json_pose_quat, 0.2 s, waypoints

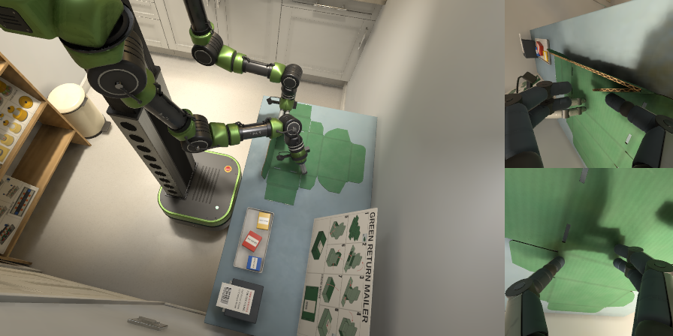R 558 -43 921, 20 15 -97, -48 88 4, 72, tips 0 -45 145, 12 44 147, -12 44 147. L 450 66 962, 0 -77 -64, 0 64 -77, 43, tips 0 30 129, 12 -30 131, -12 -30 131. Base. Camera 476 -634 2105, -8 40 -91, 97 22 1
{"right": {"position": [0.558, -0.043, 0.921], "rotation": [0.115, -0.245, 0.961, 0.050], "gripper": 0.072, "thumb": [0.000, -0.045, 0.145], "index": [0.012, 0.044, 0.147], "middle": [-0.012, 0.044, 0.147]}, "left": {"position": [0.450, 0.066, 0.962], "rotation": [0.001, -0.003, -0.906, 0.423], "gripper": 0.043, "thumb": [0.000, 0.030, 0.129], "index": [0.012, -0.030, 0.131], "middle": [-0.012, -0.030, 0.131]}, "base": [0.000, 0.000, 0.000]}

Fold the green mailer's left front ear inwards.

{"right": {"position": [0.556, -0.043, 0.909], "rotation": [0.115, -0.250, 0.960, 0.047], "gripper": 0.057, "thumb": [0.000, -0.041, 0.146], "index": [0.012, 0.042, 0.148]}, "left": {"position": [0.448, 0.065, 0.960], "rotation": [0.002, -0.002, -0.904, 0.428]}}
